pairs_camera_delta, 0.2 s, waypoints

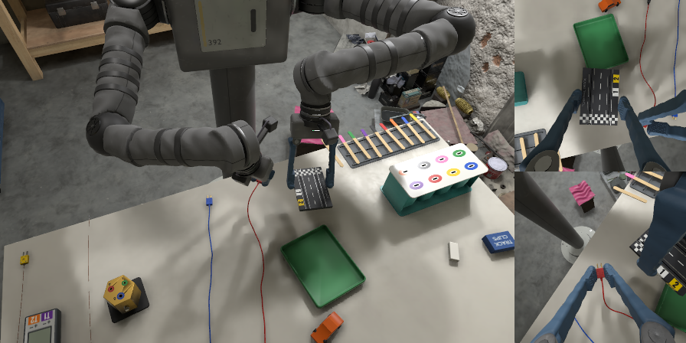R 8 13 897, 20 23 95, 89 36 -27, 14. L 125 21 859, 1 86 51, -100 2 -1, 75. Camera 798, 0 -61 -79

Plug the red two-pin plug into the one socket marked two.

R: position x=+2 y=+10 z=-23 rotation rx=+0.1 ry=+8.1 rz=+10.5 grip=-14 | L: position x=-5 y=-3 z=+2 rotation rx=+0.0 ry=+0.3 rz=+0.4 grip=-10
